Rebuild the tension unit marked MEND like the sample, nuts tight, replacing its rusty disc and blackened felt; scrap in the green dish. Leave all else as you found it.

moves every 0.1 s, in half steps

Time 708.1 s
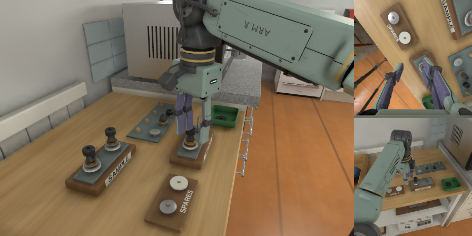C529 R509567353501600501432500574046e573526292

R462544420497474501500e513524478
R472550444499474502500
R482552469499474502500
R491540487499480502500
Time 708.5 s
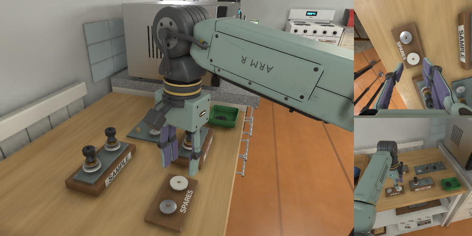C529 R503575340501600501421500561046e575531288

R497522496
R500504500500496500500
hold
hold
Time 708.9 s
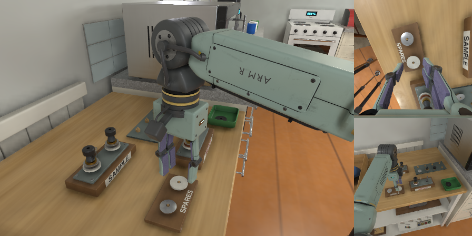C529 R502579339500600500417500555046e575532288

R500512500
R500524500
R500532500
R500528500
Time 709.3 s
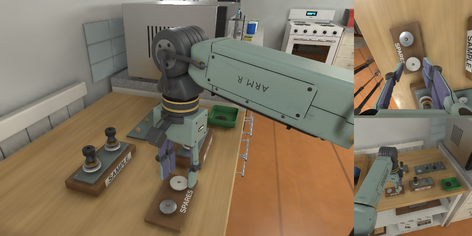C529 R502583339500600500417500555046e575534287

R500520500
R500510500
hold
hold
R500500500500500500486
